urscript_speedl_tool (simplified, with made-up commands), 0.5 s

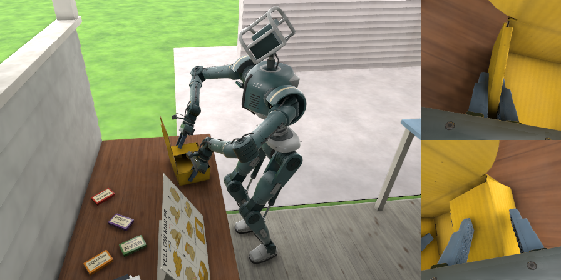R -174 978 1414, -39 78 -49, -27 42 87, 50. L -103 1024 1196, -48 86 -16, -31 0 95, 8. Base. Camera 1839, 0 56 83, 100 0 0

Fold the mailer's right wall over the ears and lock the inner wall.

right: speedl(in_tool([0.001, -0.003, -0.003, -0.13, -0.01, -0.07]), a=5)
right: rq_move(139)
left: speedl(in_tool([0.000, 0.001, 0.000, 0.01, 0.00, -0.01]), a=5)
left: rq_move(235)
set_base([0.000, 0.000, 0.000])
